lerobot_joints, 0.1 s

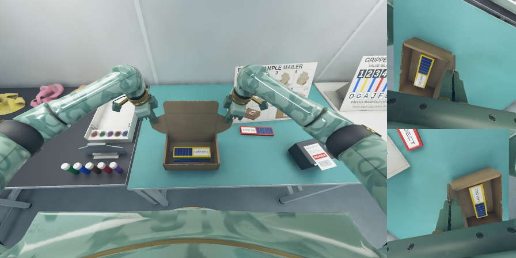R joints 55 30 -59 91 100 -111 3, 479 -140 192, 2 17 -99, -99 12 0, 2. L joints 59 36 -65 93 102 -104 3, 475 163 194, 3 -18 -98, 98 18 0, 2. Torso joints 491. Base. Head 0 55. Camera 98 0 667, 57 0 -82, 0 -100 0
{"right_j1.pos": 55.2, "right_j2.pos": 30.1, "right_j3.pos": -58.9, "right_j4.pos": 90.7, "right_j5.pos": 100.0, "right_j6.pos": -111.2, "right_j7.pos": 2.6, "right_grip.pos": 2, "left_j1.pos": 58.8, "left_j2.pos": 35.9, "left_j3.pos": -64.9, "left_j4.pos": 93.2, "left_j5.pos": 101.9, "left_j6.pos": -104.4, "left_j7.pos": 3.3, "left_grip.pos": 2, "t1.pos": 490.6, "forward.pos": 0.0, "left.pos": 0.0, "turn_left.pos": 0.0, "pan.pos": 0.1, "tilt.pos": 55.0}

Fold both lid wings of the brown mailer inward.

{"right_j1.pos": 54.3, "right_j2.pos": 31.8, "right_j3.pos": -60.2, "right_j4.pos": 96.1, "right_j5.pos": 96.6, "right_j6.pos": -109.3, "right_j7.pos": 17.2, "right_grip.pos": 0, "left_j1.pos": 58.3, "left_j2.pos": 37.6, "left_j3.pos": -66.3, "left_j4.pos": 98.1, "left_j5.pos": 98.4, "left_j6.pos": -102.3, "left_j7.pos": 18.4, "left_grip.pos": 0, "t1.pos": 490.5, "forward.pos": 0.0, "left.pos": 0.0, "turn_left.pos": 0.0, "pan.pos": 0.1, "tilt.pos": 55.0}
